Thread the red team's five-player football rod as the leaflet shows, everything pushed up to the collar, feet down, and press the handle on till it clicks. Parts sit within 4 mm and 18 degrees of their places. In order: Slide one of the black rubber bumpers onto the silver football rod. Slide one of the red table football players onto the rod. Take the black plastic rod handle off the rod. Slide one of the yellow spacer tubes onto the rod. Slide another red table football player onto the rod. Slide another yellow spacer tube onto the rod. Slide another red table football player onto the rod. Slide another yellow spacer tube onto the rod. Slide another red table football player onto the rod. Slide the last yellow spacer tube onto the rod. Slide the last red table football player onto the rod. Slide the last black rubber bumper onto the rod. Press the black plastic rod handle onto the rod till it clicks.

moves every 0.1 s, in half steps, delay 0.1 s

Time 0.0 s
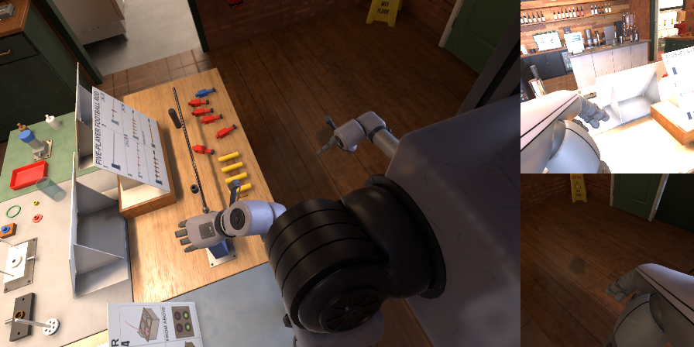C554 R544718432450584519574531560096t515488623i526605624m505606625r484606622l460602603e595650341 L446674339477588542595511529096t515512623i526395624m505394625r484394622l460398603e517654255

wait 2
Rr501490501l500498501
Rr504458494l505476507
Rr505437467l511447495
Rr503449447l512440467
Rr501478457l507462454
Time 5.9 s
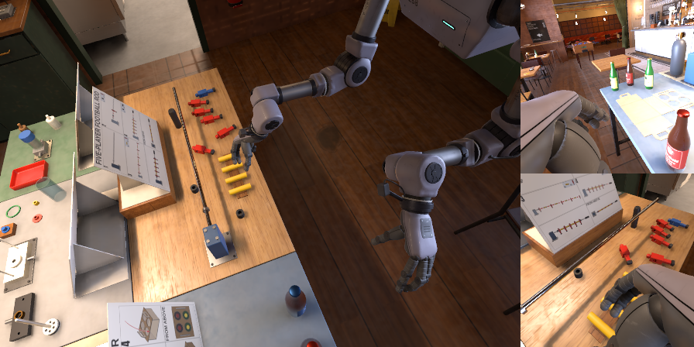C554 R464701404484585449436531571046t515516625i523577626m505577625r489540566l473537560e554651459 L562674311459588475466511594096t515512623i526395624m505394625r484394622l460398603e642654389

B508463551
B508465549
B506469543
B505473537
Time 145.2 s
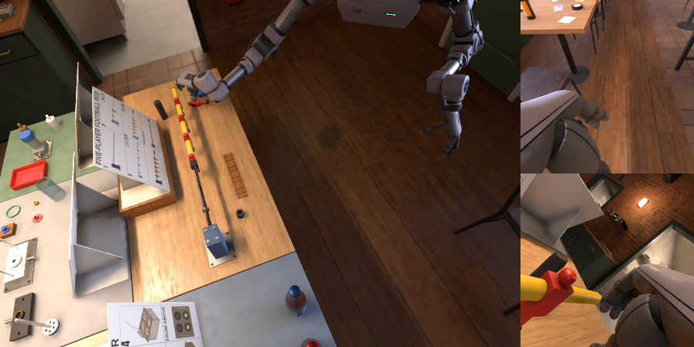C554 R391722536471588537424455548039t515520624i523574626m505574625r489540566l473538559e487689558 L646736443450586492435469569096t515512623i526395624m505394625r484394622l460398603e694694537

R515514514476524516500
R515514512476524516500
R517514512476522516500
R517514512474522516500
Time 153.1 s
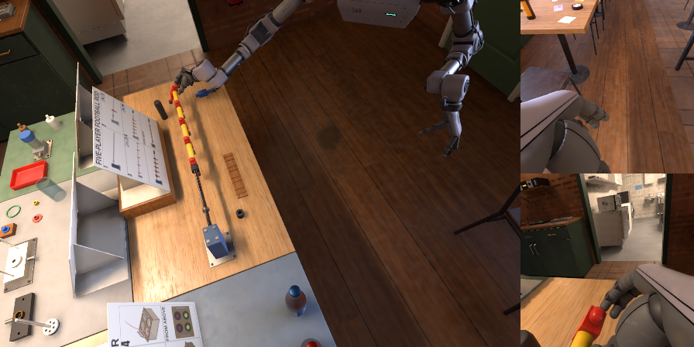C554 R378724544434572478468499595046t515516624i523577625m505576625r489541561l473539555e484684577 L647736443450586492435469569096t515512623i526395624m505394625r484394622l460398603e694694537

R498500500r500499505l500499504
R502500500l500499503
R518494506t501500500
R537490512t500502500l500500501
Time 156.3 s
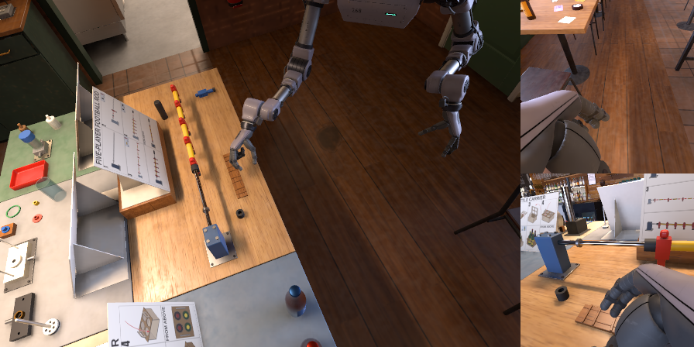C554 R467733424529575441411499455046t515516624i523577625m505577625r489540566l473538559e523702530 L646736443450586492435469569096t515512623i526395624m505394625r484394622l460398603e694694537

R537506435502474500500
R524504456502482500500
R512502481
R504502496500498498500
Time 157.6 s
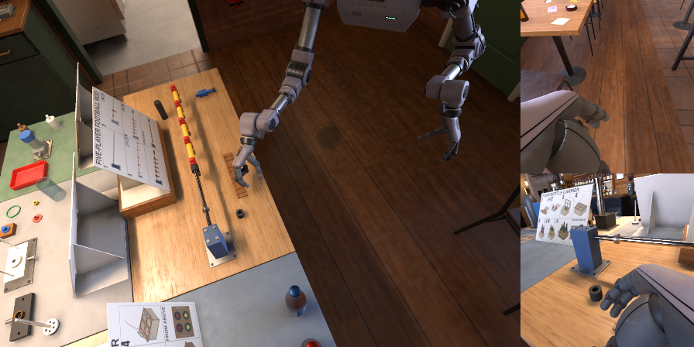C554 R468734409536575445416500445046t515516624i523577625m505577625r489540566l473538559e521698516 L642736434449586493437469571096t515512623i526395624m505394625r484394622l460398603e692694529

B555514476
B551513477
B544511481
B533508486
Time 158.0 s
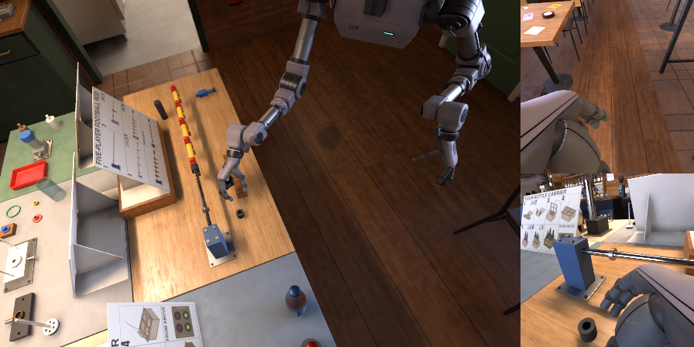C554 R454734395532575442413500451046t515516624i523577625m505577625r489540566l473538559e514698499 L629736407449586496442469575096t515512623i526395624m505394625r484394622l460398603e686694500

B516504493
hold
hold
hold
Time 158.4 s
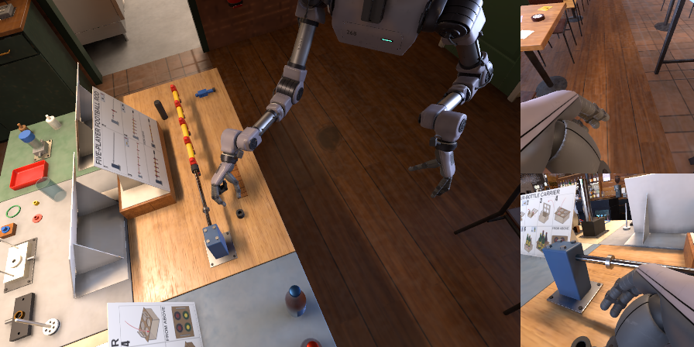C554 R450734392531575442412500453046t515516624i523577625m505577625r489540566l473538559e511698492 L625736401449586498444469576096t515512623i526395624m505394625r484394622l460398603e683694488

hold
hold
hold
hold
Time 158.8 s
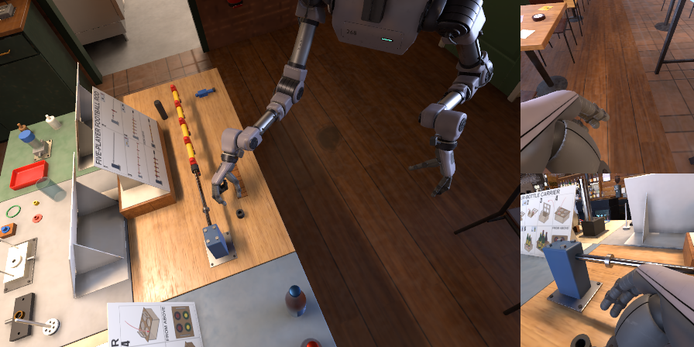C554 R450734392531575442412500453046t515516624i523577625m505577625r489540566l473538559e511698493 L625736401449586498443469576096t515512623i526395624m505394625r484394622l460398603e683694489

hold
R507508493
R515518487500498500500
R516526483
R510524485
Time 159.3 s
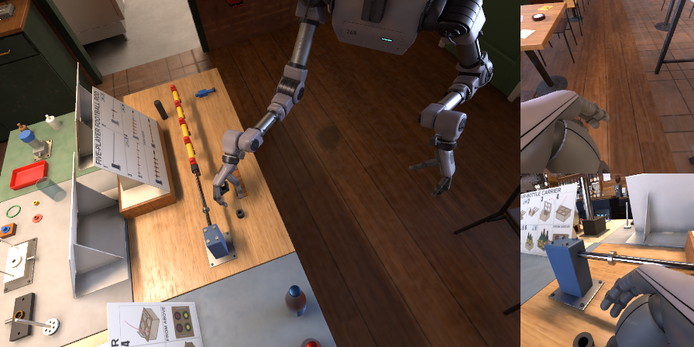C554 R451736391532575442412500452046t515516624i523577625m505577625r489540566l473538559e512697492 L625736401449586497443469576096t515512623i526395624m505394625r484394622l460398603e683694489

R505516490
hold
hold
hold
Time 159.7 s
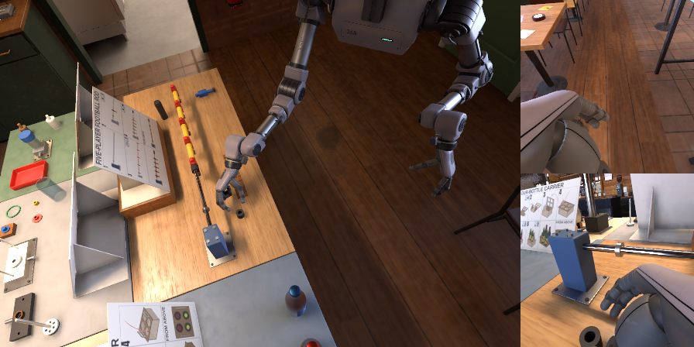C554 R453739389532575442412500452046t515516624i523577625m505577625r489540566l473538559e512696490 L625736401449586497443469576096t515512623i526395624m505394625r484394622l460398603e683694489

R505512494
R507522491
R509526487
R508528485
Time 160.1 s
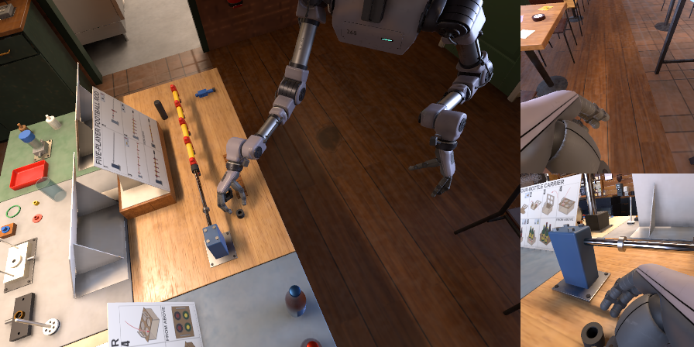C554 R454742387532575442412500452046t515516624i523577625m505577625r489540566l473538559e513696489 L625736401449586497443469576096t515512623i526395624m505394625r484394622l460398603e683694489

R508526485
R507520487
R505510494
hold
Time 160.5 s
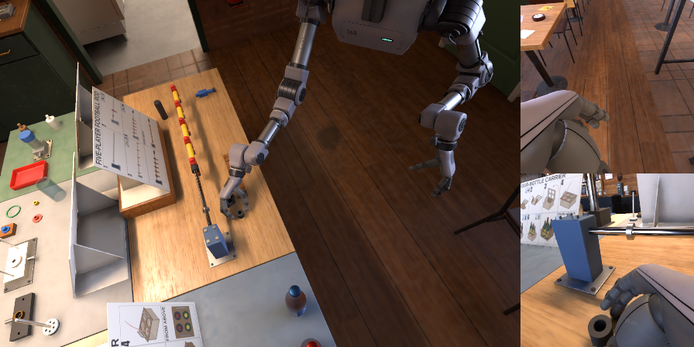C554 R455747384532575442412500452046t515516624i523577625m505577625r489540566l473538559e513694485 L625736401449586497443469576096t515512623i526395624m505394625r484394622l460398603e683694489

R500502500
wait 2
Rt500501500i500498500m500499500
Rt500505500i499495500m500495500
Rt500508500i499492500m500492500
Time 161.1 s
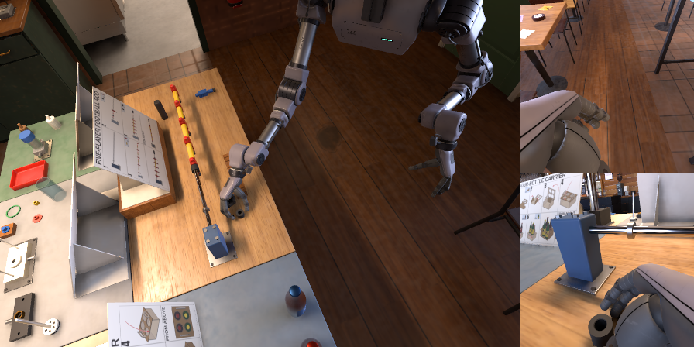C554 R455747384531575442412500452046t515516624i523577625m505576625r489540566l473538559e513693485 L625736401449586497443469576096t515512623i526395624m505394625r484394622l460398603e683694489

Rt499510500i499490500m500489500
Rt499510500i499495500m500495500
Rt500503500i499494500m500495500
Rt500499500i500498500m500499500
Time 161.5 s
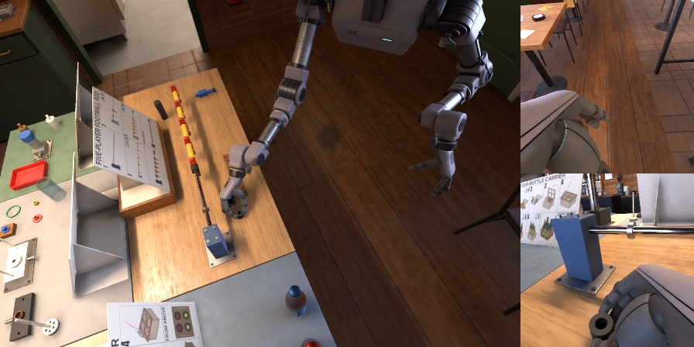C554 R455747384531575442412500452027t515526624i522567626m505567625r489540566l473538559e513693485 L625736401449586497443469576096t515512623i526395624m505394625r484394622l460398603e683694489

Rt501503499i500495499m500497499r500501499l500500499
Rt501509498i500495498m500497499r500500497l500500497
Rt501507498i500496498m500498499
R500498502t501508499i500495499m500497500r500500497
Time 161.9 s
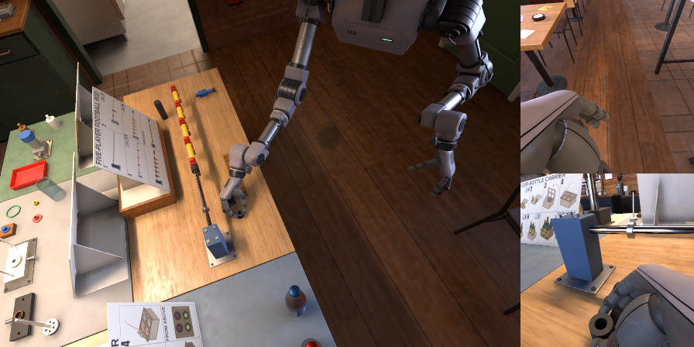C554 R455748384532575442412500452025t515526624i522566625m505565625r489540565l473538558e513693485 L625736401449586497443469576096t515512623i526395624m505394625r484394622l460398603e683694489

R495486512r500500497l500500498
R485468525502500500500l500500498
R477452546508500503500r500500497l500500498
R472440561513498507500t501508498i500494499m500497499l500501498
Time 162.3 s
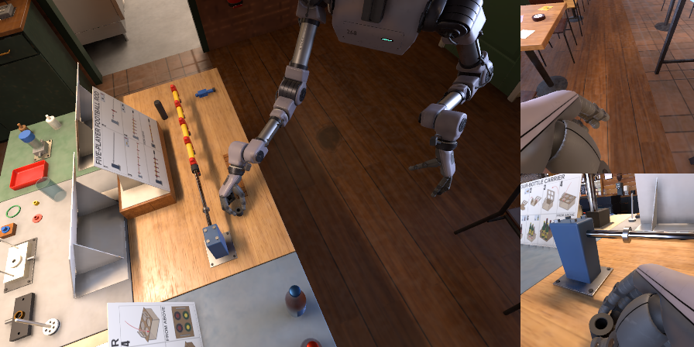C554 R453743388531576443412500452024t515527625i522566626m505565625r489540561l473538555e513697490 L625736401449586498443469576096t515512623i526395624m505394625r484394622l460398603e683694489

R475440572521496510500t501510497r500501497l500501498
R476444578529496513500t501511497i499493498m500496498l500501498
R478448578533496515500r500501498l500501498
R478450578533496515500r500501499
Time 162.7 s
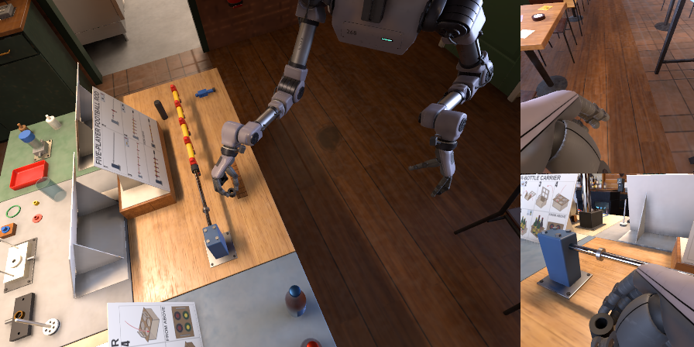C554 R448732402526585455413501451023t515527624i522566626m505565625r488541558l473539553e512700496 L625736401449586498444469576096t515512623i526395624m505394625r484394622l460398603e683694489

R478450578533496515500r500501499l500501499
R476450578533496515500
R478450578535496516500
R478450578535496516500
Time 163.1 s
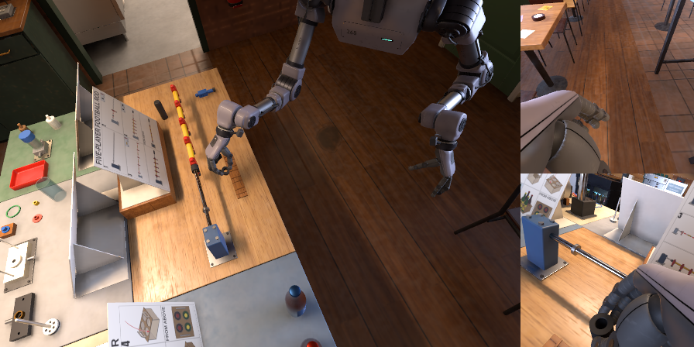C554 R443720423515597480414503450023t515527624i522565626m505564625r488542556l472540551e508701502 L625736401449586498444469576096t515512623i526395624m505394625r484394622l460398603e683694489

R478452576533496513500
R479456572533496513500
R482464559527496511500
R488476537517498508500
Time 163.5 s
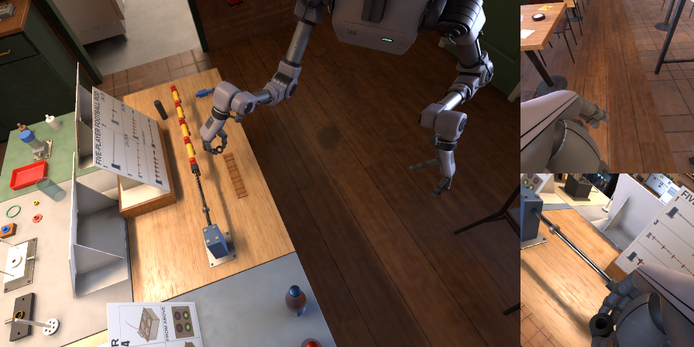C554 R439712438506600501414506449023t515527624i522565626m505564625r488542556l472540551e504700504 L625736401449586498444469576096t515512623i526395624m505394625r484394622l460398603e683694489

R494486520510498503500t501508498i500494498m500497499r500501499
Rt501506499i500495499m500498500
R498500500502500500500r500501500
hold
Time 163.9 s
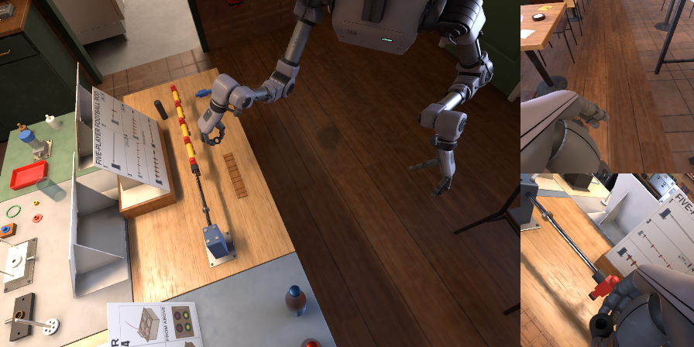C554 R437708443503600509415507448023t515527624i522565625m505564625r488543556l472540551e502699504 L625736401449586498443469576096t515512623i526395624m505394625r484394622l460398603e683694489

Rm500498499
B500499500
B499492496
B497480489
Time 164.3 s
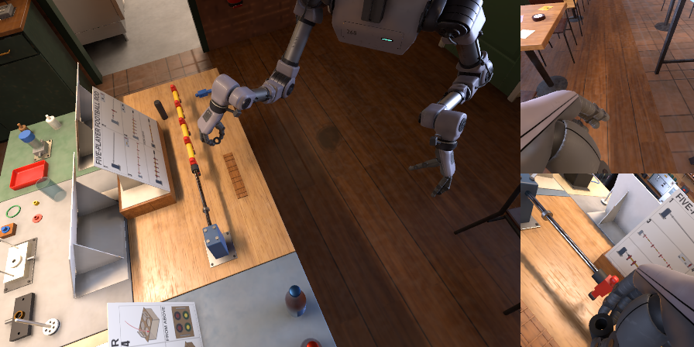C554 R437709444502599510415507448024t515526624i522565626m505564625r488543556l472540551e502699505 L625736401449586497444469576096t515512623i526395624m505394625r484394622l460398603e682694489

B495466480
B494454474
B493446470
B492441468
